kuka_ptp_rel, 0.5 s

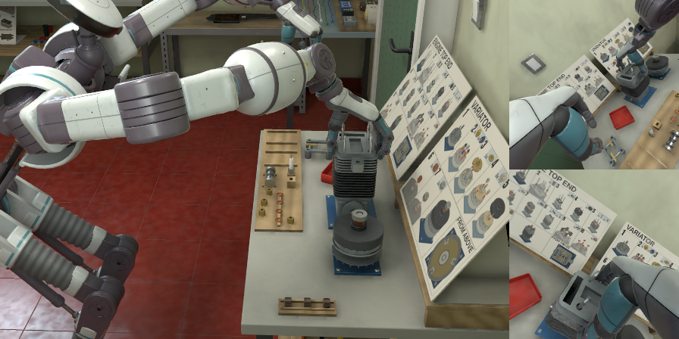R joints -25 139 67 100 78 -63 64, 849 -144 180, 0 1 -100, 100 0 0, 94, tips 22 1 154, 30 115 155, 6 115 155. L joints 148 54 -87 113 86 -75 42, 719 156 286, 0 -1 -100, -94 35 0, 11, tips 21 -36 153, 23 -80 155, 9 -54 93. Torso joints 275. Base. Camera 686 -1513 896, -5 87 -49, 100 5 -1

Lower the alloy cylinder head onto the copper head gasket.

R: PTP_REL {A1 0.00, A2 0.03, A3 -0.08, A4 -0.06, A5 0.02, A6 0.08, A7 -0.02}
R: GRIP(95.7)
R: SET_thumb({thumb_x -2.0, thumb_y -33.2, thumb_z 1.0})
R: SET_index({index_x 1.0, index_y 23.4, index_z 0.0})
R: SET_middle({middle_x 0.4, middle_y 12.3, middle_z 1.3})
